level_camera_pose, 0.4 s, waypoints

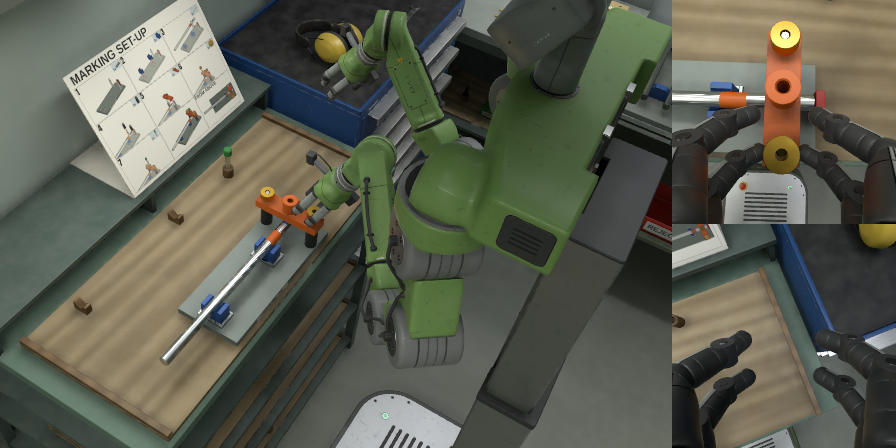R 114 1069 1378, -31 87 38, 78 0 63, 52, tips 19 -34 146, 18 35 147, -18 34 146, -18 -34 146. L 55 1170 1076, -44 86 25, 50 0 87, 39, tips 19 27 146, 18 -27 147, -18 -23 147, -18 19 146. Base. Camera 1315, 7 75 66, 100 -10 0
R528767594469587538578500563052t500500500i500500500m500500500r500500500 L514792519456586525550500587039t500500500i500500500m500500500r500500500 B500500500

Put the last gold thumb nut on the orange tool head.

L514794519456586525550500587040t500502500i500499500m500499500r500501500
